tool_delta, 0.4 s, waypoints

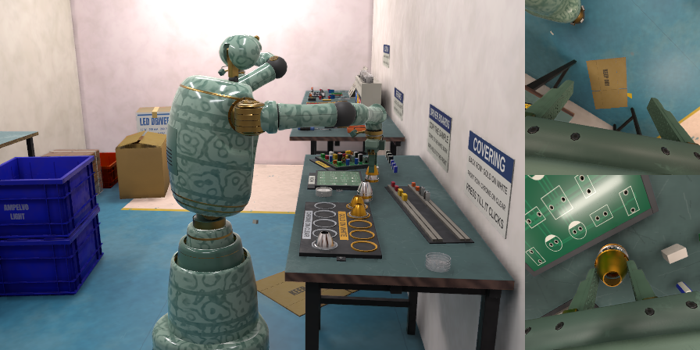R 426 512 1966, 0 100 -1, 36 1 93, 42. L -121 292 2471, 0 100 0, -33 0 95, 110. Base. Camera 564, 0 26 97, 100 2 0

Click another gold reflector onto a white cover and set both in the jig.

R514475461500500500494 L500500500 B500500500
